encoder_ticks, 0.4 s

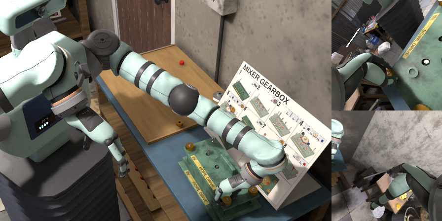R joints 126 70 -77 110 -118 107 -145, 433 -137 1312, 0 0 -100, 100 0 0, 81, tips 13 -10 103, 18 89 104, 3 90 105. L joints 75 22 -38 20 134 -131 -72, 561 177 934, 0 0 -100, 64 76 0, 20, tips 21 -22 104, 20 -56 106, 4 -54 105. Torso joints 295. Base. Camera 817 -455 1848, -46 60 -65, 80 60 0
3484,2841,1177,3301,706,3268,396,81,13,-10,103,18,89,104,3,90,105,2906,2297,1618,2277,3570,552,1230,20,21,-22,104,20,-56,106,4,-54,105,295,0,0,2048

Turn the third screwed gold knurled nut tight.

3485,2841,1177,3301,706,3269,396,81,13,-10,103,18,89,104,3,90,105,2880,2334,1625,2374,3605,520,1305,38,16,-14,104,20,-65,105,5,-65,104,295,0,0,2048
